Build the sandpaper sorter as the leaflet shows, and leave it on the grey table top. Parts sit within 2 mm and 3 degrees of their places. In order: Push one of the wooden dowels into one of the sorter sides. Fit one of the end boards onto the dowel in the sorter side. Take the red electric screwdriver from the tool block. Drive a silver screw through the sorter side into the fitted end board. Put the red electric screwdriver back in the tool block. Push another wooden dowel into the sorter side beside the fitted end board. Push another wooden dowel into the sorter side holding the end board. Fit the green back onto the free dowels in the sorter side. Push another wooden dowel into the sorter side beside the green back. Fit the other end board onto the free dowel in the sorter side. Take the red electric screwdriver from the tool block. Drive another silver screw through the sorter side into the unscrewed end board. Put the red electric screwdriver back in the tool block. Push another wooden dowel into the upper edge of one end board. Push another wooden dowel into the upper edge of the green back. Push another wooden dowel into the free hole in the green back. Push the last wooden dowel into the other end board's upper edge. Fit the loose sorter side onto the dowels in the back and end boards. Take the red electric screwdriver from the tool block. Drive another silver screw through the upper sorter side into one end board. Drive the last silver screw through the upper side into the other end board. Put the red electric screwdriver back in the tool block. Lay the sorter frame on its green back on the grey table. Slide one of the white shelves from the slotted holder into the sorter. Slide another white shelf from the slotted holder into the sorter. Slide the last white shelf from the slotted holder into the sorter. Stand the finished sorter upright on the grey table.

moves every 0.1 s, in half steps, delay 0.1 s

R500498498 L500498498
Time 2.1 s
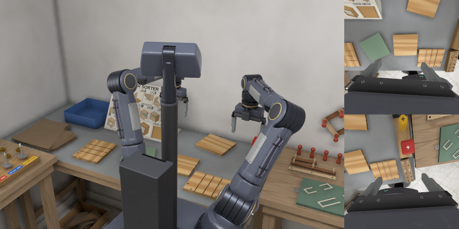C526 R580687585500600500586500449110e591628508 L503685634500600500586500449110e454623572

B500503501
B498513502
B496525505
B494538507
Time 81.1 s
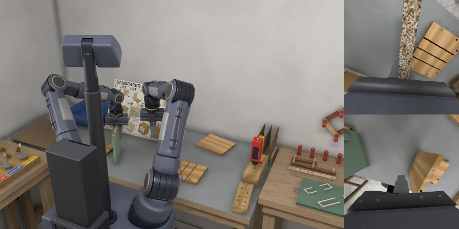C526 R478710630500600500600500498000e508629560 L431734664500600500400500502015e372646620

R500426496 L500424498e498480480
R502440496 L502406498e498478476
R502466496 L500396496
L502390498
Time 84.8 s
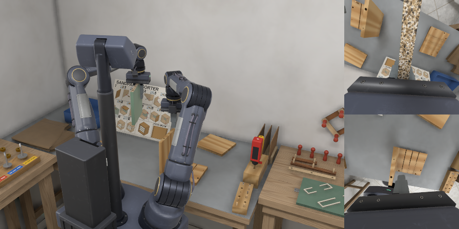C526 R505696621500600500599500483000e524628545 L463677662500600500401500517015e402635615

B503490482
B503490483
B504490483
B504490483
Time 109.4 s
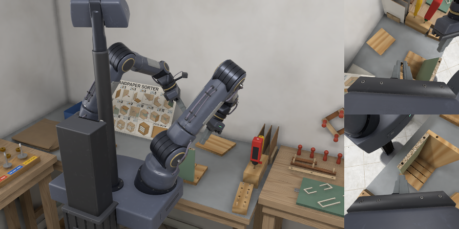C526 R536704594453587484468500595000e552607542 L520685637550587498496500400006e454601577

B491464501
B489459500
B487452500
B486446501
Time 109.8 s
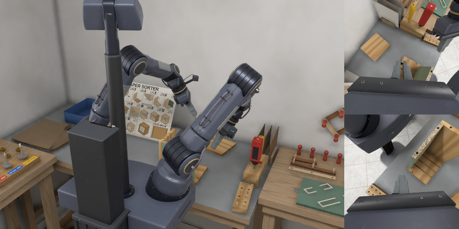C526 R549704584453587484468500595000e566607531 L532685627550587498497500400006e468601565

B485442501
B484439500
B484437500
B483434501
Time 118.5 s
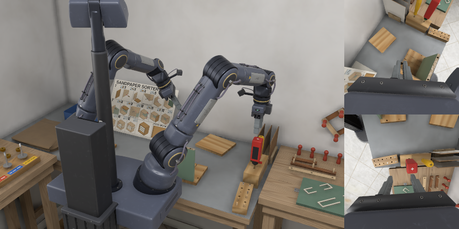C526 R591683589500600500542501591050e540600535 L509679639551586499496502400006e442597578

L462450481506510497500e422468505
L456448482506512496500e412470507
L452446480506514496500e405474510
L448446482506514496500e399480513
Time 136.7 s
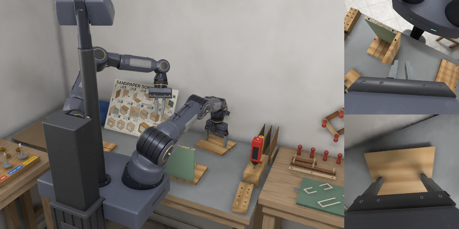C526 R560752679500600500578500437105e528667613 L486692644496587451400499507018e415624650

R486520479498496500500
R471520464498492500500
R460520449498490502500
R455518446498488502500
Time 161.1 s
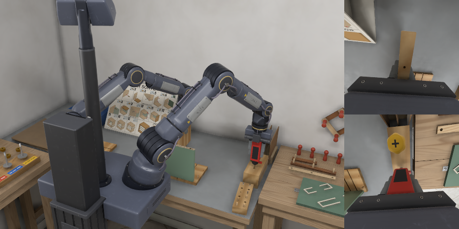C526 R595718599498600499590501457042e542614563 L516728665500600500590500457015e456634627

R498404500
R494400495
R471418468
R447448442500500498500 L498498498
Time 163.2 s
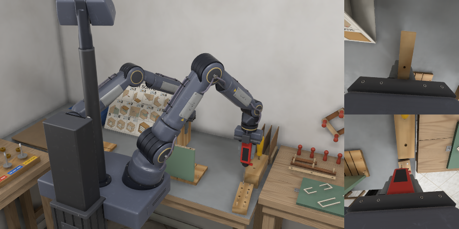C526 R580712582500600499590500457042e531602549 L516728665500600500590500457015e456634627

hold
hold
R496508498
R496494498
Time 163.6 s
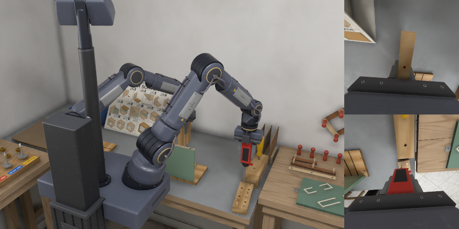C526 R581712582500600498590499457042e531602549 L516728665500600500590500457015e456635627

R494474499
R494452497
R494440495
R487448483
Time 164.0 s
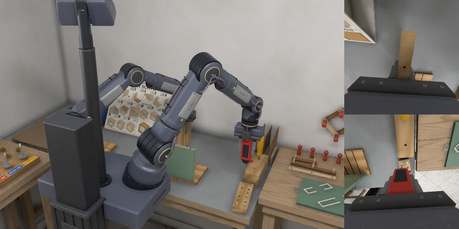C526 R580704581499600499590500457042e527600546 L516728665500600500590500457015e456634627

R482462473
R484476477
hold
hold
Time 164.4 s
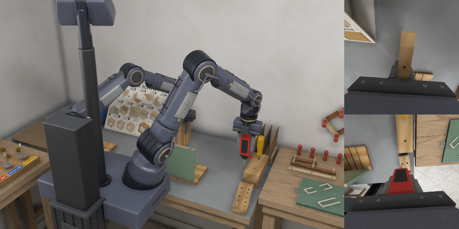C526 R578699578499600499590500457042e523597541 L516728665500600500590500457015e456634627

hold
R510504519500502500500
R519512537
R515526529
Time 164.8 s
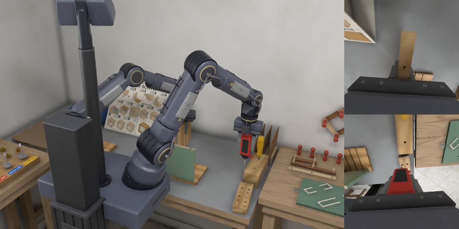C526 R581702583499600499590500457042e526599545 L516728665500600500590500457015e456634627

R505530510
R498518498
hold
hold
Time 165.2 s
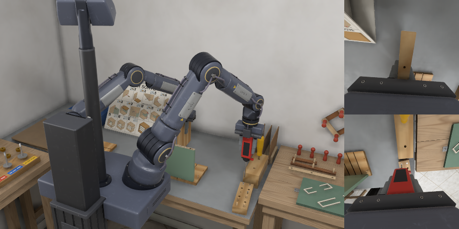C526 R581706583499600499590500456042e529601548 L516728665500600500590500457015e456634627

R498496500
R498498498
R496508496
R493518493
R493520493
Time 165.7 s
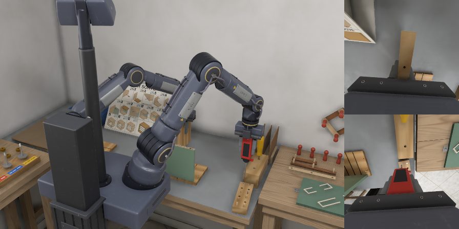C526 R581708582499600499590500456042e529601548 L516728665500600500590500457015e456634627

R494516495500498500500
R496512496
R498510498
R498510498
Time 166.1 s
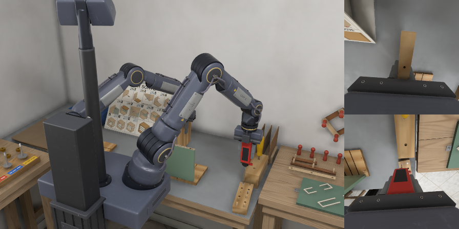C526 R580712582499600498590500457042e531602549 L516728665500600500590500457015e456634627

R496512500
R496514500
hold
hold
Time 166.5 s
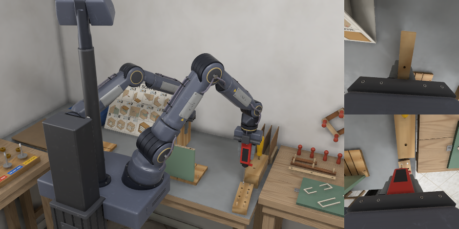C526 R580712582499600498591500457042e531603550 L516728665500600500590500457015e456635627

R498510498
hold
hold
hold
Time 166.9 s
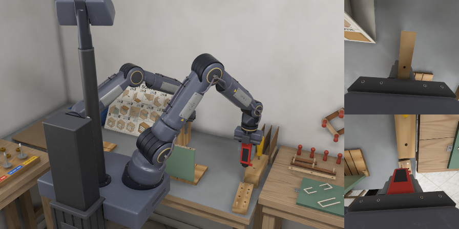C526 R580712582499600498591501458042e531603550 L516728665500600500590500457015e456635627

R498506498
R498492498
R498472498
R496450498
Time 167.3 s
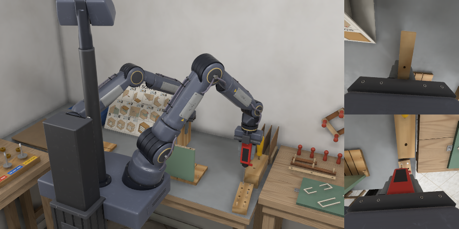C526 R580711582499600498590500457042e530602549 L516728665500600500590500457015e456635627

R494440495
R486446481
R482460471
R484476479
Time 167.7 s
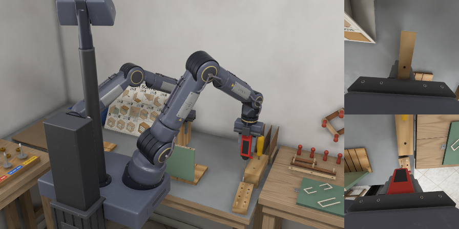C526 R578700578499600499590500457042e524598542 L516728665500600500590500457015e456634627

hold
hold
hold
L514478477
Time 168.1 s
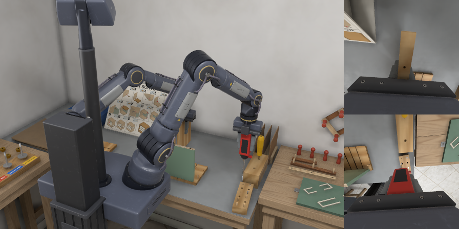C526 R578699578499600499590500457042e524597541 L516728665500600500590500457015e456635627

L532462451
L550460425
L559472413
L558482409
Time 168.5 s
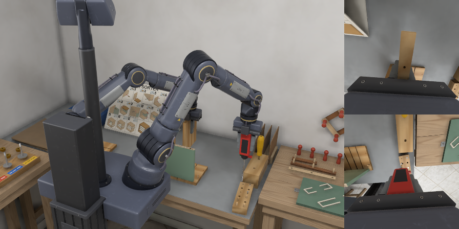C526 R578699578499600499590500457042e524597541 L526721651500600500590500457015e460633619

L560486405
R496496498 L558488405500502498500
L556490401
L546492400
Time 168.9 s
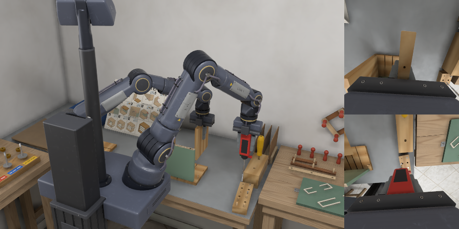C526 R578699578499600499590500457042e523597541 L539719630500600500590500457015e467637608

L533494397
L505492399
L478492408
L464502437
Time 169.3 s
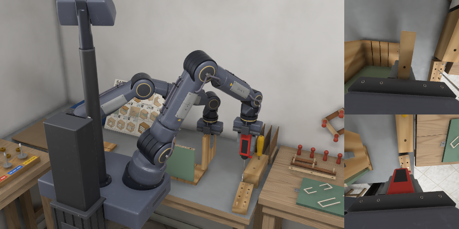C526 R578699577499600499590500457042e523597541 L542718609500600501590500457015e468634596

L461518467
L467524493
L474522504
L482514506e500498496
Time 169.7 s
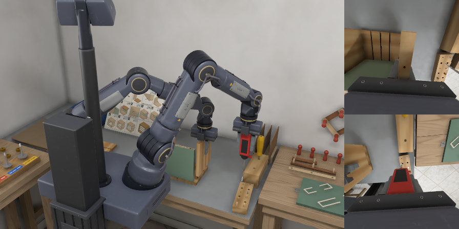C526 R578699578499600499590500457042e524597541 L536723605500600500590500457015e466629594

hold
hold
hold
L496506500
L494514501502500502500
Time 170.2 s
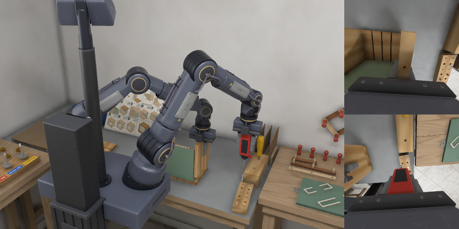C526 R578699578499600499590500457042e524597541 L535724606500600500590500457015e466629594

L494518501
L498516500
L498510500
hold
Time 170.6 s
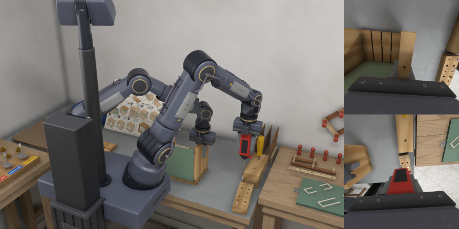C526 R578699578499600499590500457042e524597541 L534727606499600500590501457015e467631594

hold
L498518500504500498500
L498530502506500496500
L500536504508500495500
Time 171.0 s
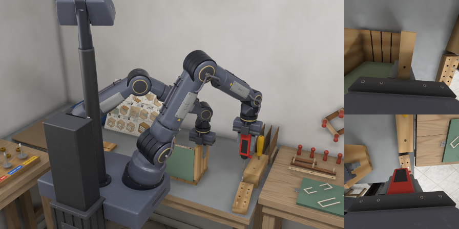C526 R577699578499600499590500457042e524597542 L534728606500600501590501456015e467631594

L501544506510500495500
L501544506
L501544508512498495500
L501542508
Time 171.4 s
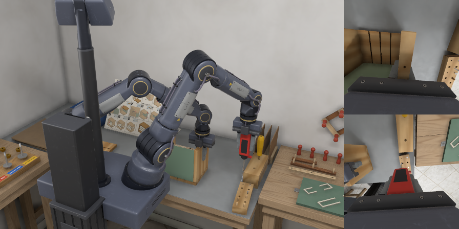C526 R577699577499600499590500457042e524597542 L534731606500600501590501456015e468633594

L501540508
hold
L501536506510498495500
L498520504506498497500
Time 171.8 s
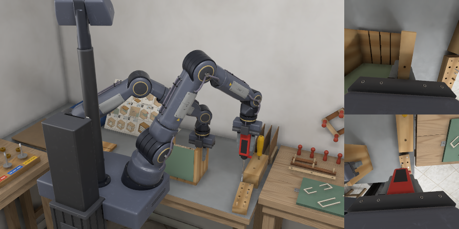C526 R577699577499600499590500457042e524598542 L534731606500600501590500456015e468633594

L496502500500498500500
L496498498
hold
hold
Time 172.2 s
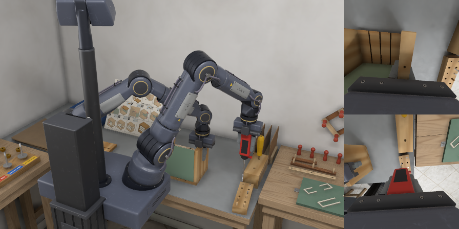C526 R578699578499600499590500457042e524598542 L535731606500600501590500457015e467632594

R496496498
L496494498
L494476499
L486456501
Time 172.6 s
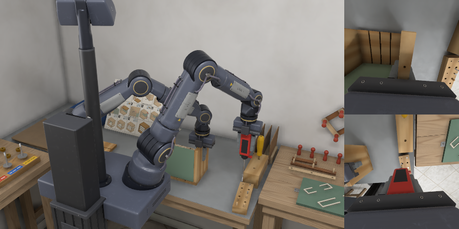C526 R578699578499600499590500457042e524597541 L534730606500600501590500457015e467631594

L458450508
L429464512
L417488515
L423506515
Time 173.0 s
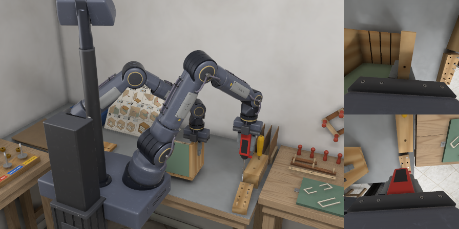C526 R578699578499600499590500457042e523597541 L525723608503600500590498457015e458619595

L445520509
L470522505
L484522501
L492520501
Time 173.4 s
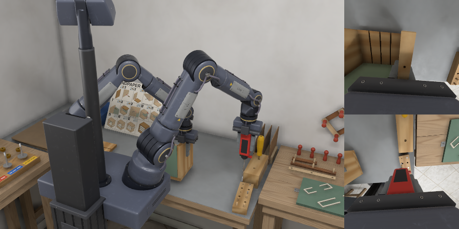C526 R578699578499600499590500457042e524597541 L515729610502600500590498457015e457617597

L494510499
hold
hold
hold
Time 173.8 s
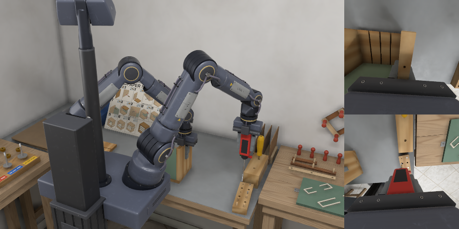C526 R578699578499600499590500457042e524597542 L515731610500600501590500457015e458619596

R473506518505516514500 L480474506493500485500
R447514537511534531500 L463448515485498467500
R432516548512546543500 L450434524480498458500
R428516550512554551500 L440434527478500454500
